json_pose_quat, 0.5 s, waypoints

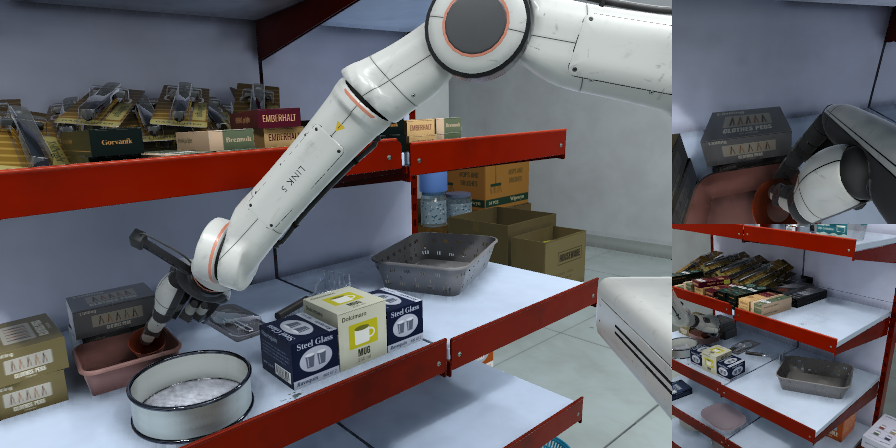R 296 860 59, 1 62 -79, 96 22 18, 0, tips 21 56 176, 23 75 178, 9 64 89, -14 60 80, -31 60 72. Camera -472 402 390, 97 16 -19, 15 -99 -5
{"arm": {"position": [0.296, 0.860, 0.059], "rotation": [0.194, -0.568, -0.755, -0.264], "gripper": 0.000, "thumb": [0.021, 0.056, 0.176], "index": [0.023, 0.075, 0.178], "middle": [0.009, 0.064, 0.089], "ring": [-0.014, 0.060, 0.080], "little": [-0.031, 0.060, 0.072]}}

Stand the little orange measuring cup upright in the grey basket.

{"arm": {"position": [0.320, 0.838, 0.097], "rotation": [0.182, -0.531, -0.750, -0.350], "thumb": [0.023, 0.065, 0.174], "index": [0.025, 0.068, 0.175], "middle": [0.009, 0.063, 0.089], "ring": [-0.015, 0.060, 0.080], "little": [-0.030, 0.060, 0.072]}}
